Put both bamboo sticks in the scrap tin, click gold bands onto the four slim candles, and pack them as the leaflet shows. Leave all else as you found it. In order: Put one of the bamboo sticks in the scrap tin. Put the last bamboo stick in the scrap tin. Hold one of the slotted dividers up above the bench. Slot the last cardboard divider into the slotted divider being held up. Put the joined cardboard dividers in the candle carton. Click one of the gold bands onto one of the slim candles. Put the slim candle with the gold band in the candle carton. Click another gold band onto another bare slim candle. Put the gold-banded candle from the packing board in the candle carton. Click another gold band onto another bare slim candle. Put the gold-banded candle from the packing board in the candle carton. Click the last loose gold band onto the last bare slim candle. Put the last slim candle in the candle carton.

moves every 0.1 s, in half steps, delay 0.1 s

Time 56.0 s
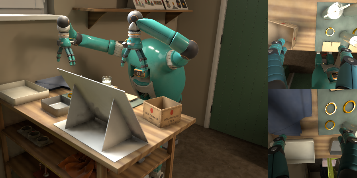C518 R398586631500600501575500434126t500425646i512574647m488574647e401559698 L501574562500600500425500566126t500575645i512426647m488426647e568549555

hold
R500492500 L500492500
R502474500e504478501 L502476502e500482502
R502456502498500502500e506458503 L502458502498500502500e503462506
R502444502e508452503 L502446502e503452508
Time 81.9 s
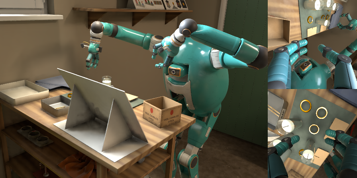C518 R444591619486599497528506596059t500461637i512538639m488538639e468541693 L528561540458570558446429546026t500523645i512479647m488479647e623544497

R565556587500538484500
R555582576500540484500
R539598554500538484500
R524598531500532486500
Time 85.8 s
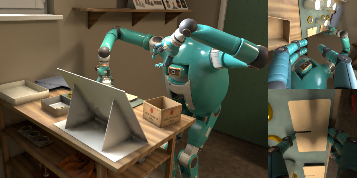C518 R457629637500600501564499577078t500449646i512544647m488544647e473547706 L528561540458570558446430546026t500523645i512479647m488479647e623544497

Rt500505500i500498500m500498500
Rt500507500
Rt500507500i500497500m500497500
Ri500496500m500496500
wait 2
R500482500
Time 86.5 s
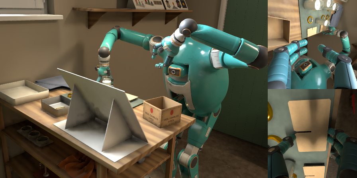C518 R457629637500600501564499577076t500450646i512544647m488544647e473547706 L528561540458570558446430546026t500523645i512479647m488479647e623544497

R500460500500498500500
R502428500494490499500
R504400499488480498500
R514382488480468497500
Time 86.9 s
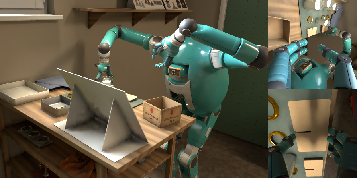C518 R457617637500600498560502580076t500450646i512544647m488544647e476542710 L528561540458570558446429546026t500523645i512479647m488479647e623544497

R526382473474456497500
R542396455470448498500
R559414437470446498500
R571438423470448496500
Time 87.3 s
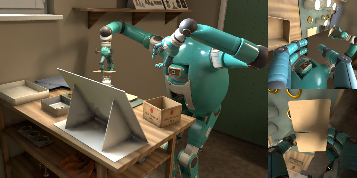C518 R464593629505598479530519594076t500450646i512544647m488544647e480537713 L528561540458570558446429546026t500523645i512479647m488479647e623544497

R580460412472452496500e474502464
R583474406474456497500e466502449
R585480404474456497500e461508440
R585482404474458497500e460512434
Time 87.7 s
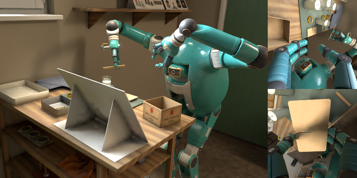C518 R482585609518592464497537593076t500450646i512544647m488544647e473538703 L528561540458570558446430546026t500523645i512479647m488479647e623544497

R585482404474458495500e460514420
R585482404474458497500e463514412
R585482402474458497500
R585482402474458497500
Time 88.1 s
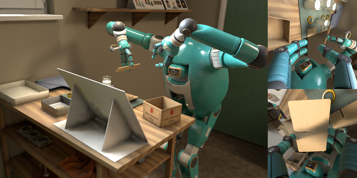C518 R501580588533583456470554579076t500450646i512544647m488544647e465542684 L528561540458570558446430546026t500523645i512479647m488479647e623544497

R583482404474458497500
R578484411476460497500
R569486420478466497500e496522407
R550488442482476498500e503512432
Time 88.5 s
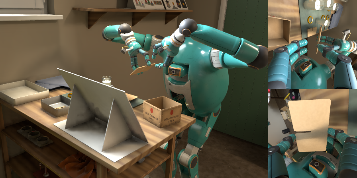C518 R519577568549574455450567555076t500450646i512544647m488544647e462547660 L528561540458570558446430546026t500523645i512479647m488479647e623544497

R531494466490486499500
R514496486494494499500
R503500496498498500500
R500500500
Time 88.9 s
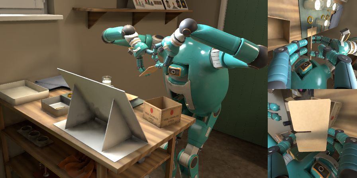C518 R525575561554571454446571545076t500450646i512544647m488544647e462548654 L528561540458570558446430546026t500523645i512479647m488479647e623544497

hold
L500502502t500497500i500504500m500504500
L497512508t500496500
L492524517t500496500i500504500m500504500
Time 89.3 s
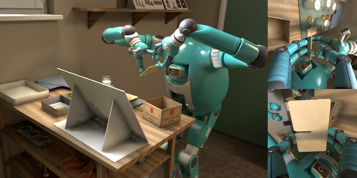C518 R525575561554571455445570545076t500450646i512544647m488544647e462548654 L528562541458570558446429546022t500521645i512482647m488482647e623544496

L487532524t500499500
L482536528t500493498i500506498m500506498
L482534526t500498499i500502499m500502499
L485526520t500494498i500505498m500505498
